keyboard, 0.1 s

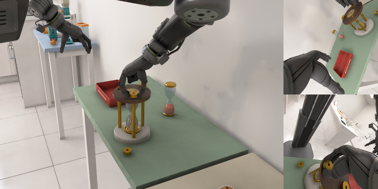R -20 359 776, 1 100 0, -99 1 14, 26, tips 13 20 105, 20 58 105, 5 59 105, -9 36 47, -18 35 43. L -243 304 1028, -3 95 31, -100 0 -9, 81, tips 13 11 103, 20 -89 104, 5 -89 105, -8 -34 56, -18 -32 50. Base. Camera 533, 0 42 91, 100 -1 0

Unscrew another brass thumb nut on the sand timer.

R> s1 e10 z9 thumb 0 -2 0 middle 0 1 0 ring 0 -1 3 little 0 0 2 L> s1
